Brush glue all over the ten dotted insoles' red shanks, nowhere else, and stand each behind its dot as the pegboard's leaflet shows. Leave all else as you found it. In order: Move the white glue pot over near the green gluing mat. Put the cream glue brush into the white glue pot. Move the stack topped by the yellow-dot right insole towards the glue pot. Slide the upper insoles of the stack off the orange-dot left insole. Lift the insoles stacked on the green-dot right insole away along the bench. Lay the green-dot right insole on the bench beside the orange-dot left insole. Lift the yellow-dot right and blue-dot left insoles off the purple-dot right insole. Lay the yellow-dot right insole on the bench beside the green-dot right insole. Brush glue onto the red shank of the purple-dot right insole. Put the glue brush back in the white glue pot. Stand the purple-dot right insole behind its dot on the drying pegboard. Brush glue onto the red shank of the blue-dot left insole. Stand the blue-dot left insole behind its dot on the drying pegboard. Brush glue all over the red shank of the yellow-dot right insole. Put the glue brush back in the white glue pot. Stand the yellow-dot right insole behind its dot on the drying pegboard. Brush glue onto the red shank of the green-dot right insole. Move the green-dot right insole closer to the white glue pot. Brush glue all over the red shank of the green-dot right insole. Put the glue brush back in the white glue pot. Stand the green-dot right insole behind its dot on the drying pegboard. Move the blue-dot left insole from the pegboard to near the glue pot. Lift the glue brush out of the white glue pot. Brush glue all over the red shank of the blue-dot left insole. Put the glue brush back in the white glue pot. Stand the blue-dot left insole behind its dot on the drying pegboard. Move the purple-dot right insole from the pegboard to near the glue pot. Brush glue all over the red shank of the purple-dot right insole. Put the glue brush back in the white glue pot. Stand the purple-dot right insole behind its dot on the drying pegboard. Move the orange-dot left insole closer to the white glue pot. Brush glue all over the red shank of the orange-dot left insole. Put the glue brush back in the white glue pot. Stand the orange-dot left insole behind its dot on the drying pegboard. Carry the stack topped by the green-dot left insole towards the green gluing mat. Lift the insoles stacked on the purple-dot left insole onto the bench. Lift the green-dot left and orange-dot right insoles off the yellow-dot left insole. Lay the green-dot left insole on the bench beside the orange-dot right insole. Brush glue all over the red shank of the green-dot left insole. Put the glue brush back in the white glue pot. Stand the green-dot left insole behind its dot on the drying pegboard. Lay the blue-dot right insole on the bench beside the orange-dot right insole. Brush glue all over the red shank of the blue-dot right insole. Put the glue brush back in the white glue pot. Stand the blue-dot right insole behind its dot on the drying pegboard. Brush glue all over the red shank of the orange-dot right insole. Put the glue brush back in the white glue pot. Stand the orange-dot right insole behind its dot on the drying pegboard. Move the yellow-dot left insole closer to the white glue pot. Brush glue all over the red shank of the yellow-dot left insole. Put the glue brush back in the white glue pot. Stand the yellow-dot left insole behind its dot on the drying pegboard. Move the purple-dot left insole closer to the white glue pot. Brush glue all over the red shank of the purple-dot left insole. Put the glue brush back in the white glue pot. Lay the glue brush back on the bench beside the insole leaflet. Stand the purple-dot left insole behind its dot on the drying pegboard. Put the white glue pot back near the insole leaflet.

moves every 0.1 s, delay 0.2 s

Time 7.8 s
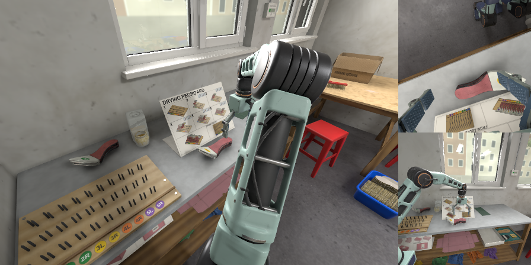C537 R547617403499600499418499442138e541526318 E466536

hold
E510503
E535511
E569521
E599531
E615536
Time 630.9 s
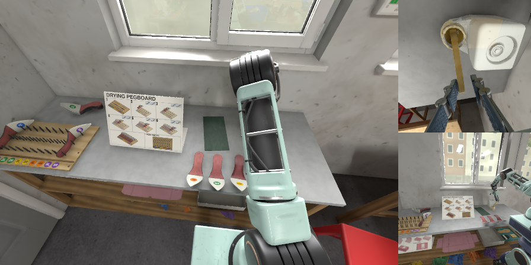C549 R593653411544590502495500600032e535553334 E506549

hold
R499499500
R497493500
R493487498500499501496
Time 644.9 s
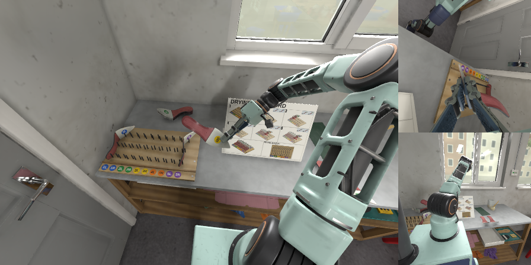C549 R530640360433565465452425454003e584541314 E506549

R462508537519474496500
R458509536518474497500
R455510534518473498500
R452510531518473498500
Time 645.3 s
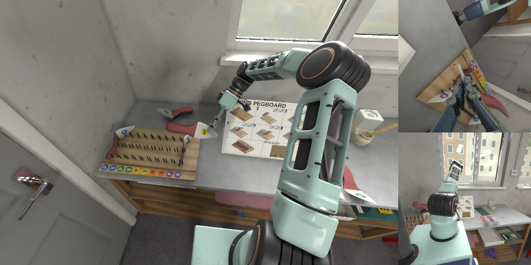C549 R517642374450578461471443423003e569547327 E506549

R449511529518474499500
R445512526518474499500
R442512523518473500500
R441513519517474500500
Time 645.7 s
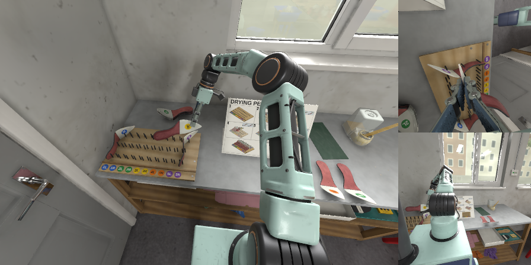C549 R494647389470590467511469405003e549556336 E506549

R441514515517475500500
R443516510516476501500
R446517506515478501500
R461515503511484501500
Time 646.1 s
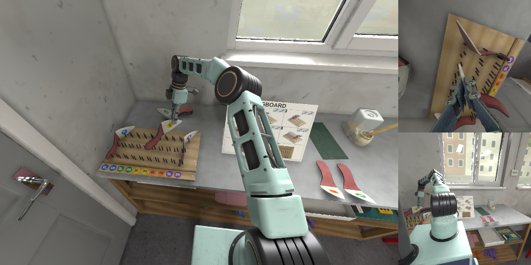C549 R468653397481596481548492413003e527565338 E506549

R477511501507490501500
R491506500503495501500
R498502500
R500500500
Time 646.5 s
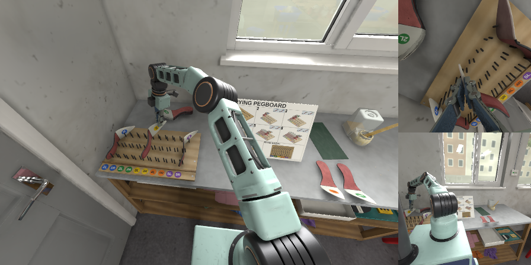C549 R450659398483598493569506428003e515570336 E506549

hold
hold
hold
R503502502499501501500
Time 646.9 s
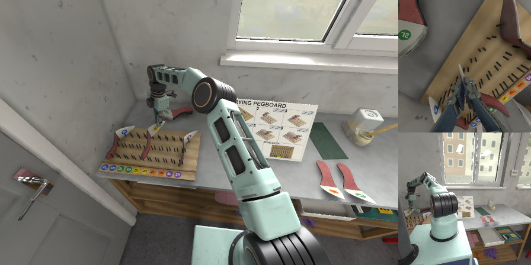C549 R449660398483598493570507429003e515570336 E506549

R505504504
R506505505499501502500
R505505504499501502500
R503503502499501501500
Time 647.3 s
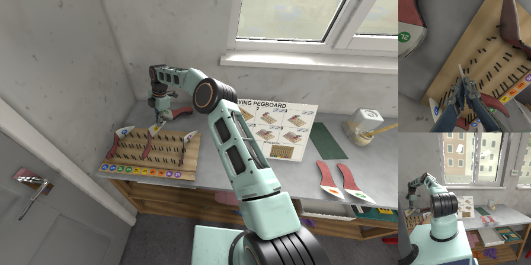C549 R450660399482598492570507428003e516571337 E506549

hold
R500505500
R500510500
R500514500
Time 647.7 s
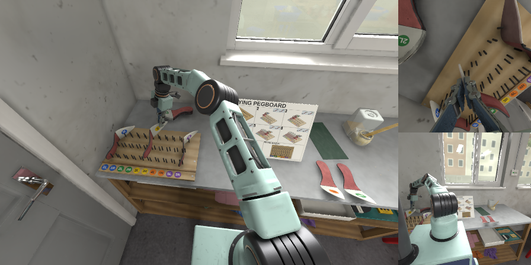C549 R452662400480598491569508428003e517573338 E506549

R500516500
R500516500
R500515500
R500514500
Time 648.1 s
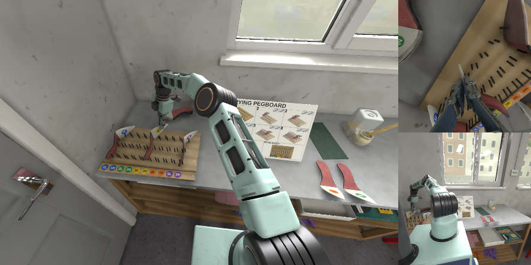C549 R452668400480598491569507428003e516576338 E506549

R499512500
hold
R500502500
hold
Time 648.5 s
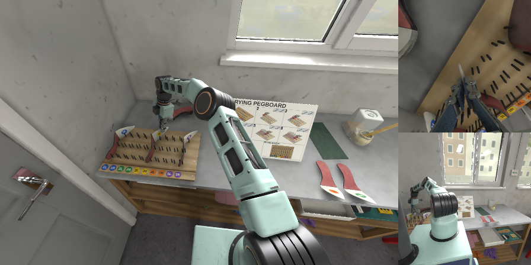C549 R452674400480598491568507428003e516580339 E506549

hold
R500501500500500499510
R500501500500500499507
hold
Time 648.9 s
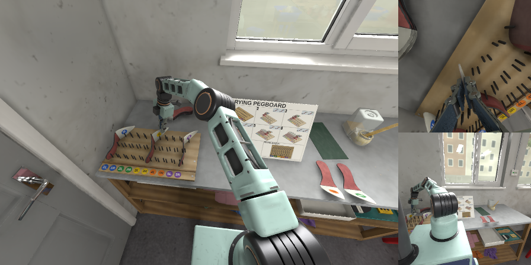C549 R452674400480598491568508428003e516580339 E506549

hold
R500495499
R500487499
R503475501500502500500
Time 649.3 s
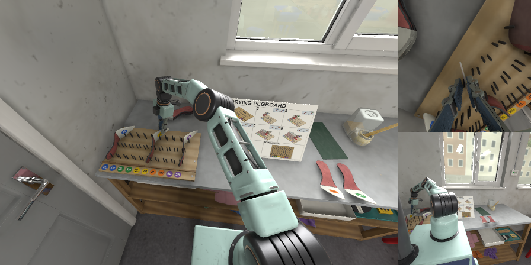C549 R452674400481598491569507428013e515580339 E506549

R507465504499506500500
R517460508497514499533
R531459513495524498500
R540460514494531498500
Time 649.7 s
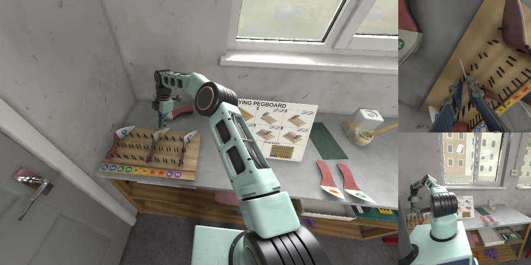C549 R453664401480598492566507425013e517574338 E506549

R542461513494533498500
R541460510494532497500
R542461508494531497500
R542462506494531498500
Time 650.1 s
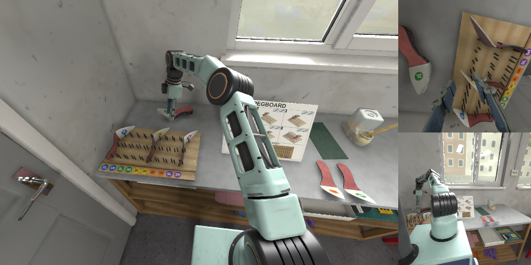C549 R468646407480598493528499404046e525563337 E506549

R544462504494532498500
R543462502494533497500
R542463500494532497500
R542463498494531498500
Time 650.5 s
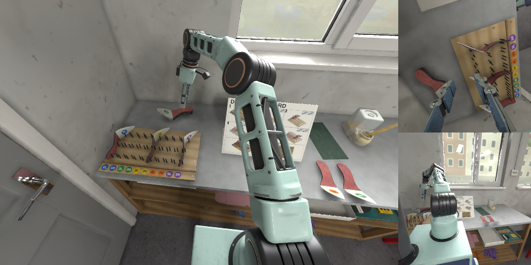C549 R487629410480598494480490403046e534552333 E506549

R542463495494531498500
R541464493494531498500e517483488
R540465491494531497500e517484487
R534472491495527498500e512486489
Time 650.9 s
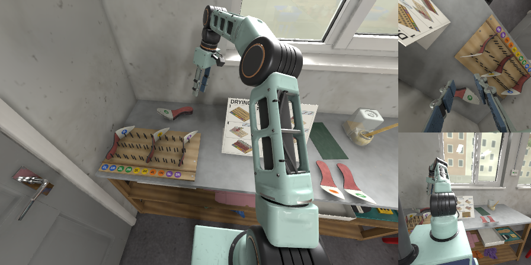C549 R504615410481598495441484421046e541543328 E506549

R524479494497519499500
R513488496498510499500
R505496499499504499500
R501500500
